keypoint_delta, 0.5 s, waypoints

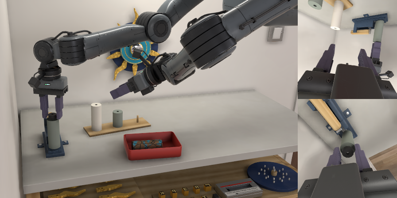R -293 468 1083, -1 100 0, 100 1 -9, 36. L -85 413 1165, -79 53 31, -36 -1 -93, 58. Base. Camera 609, 1 35 94, 100 -3 0

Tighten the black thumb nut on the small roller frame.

R499500500504501473497500526 B500500500
